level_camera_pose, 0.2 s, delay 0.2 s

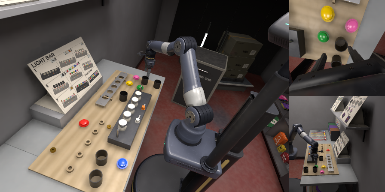R 135 665 1101, 1 100 -1, -20 1 98, 72. Base. Camera 795, 11 63 77, 99 -17 0
R534666525501600499480501598072 B500500500

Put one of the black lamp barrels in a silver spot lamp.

R535674529500600499477501597072
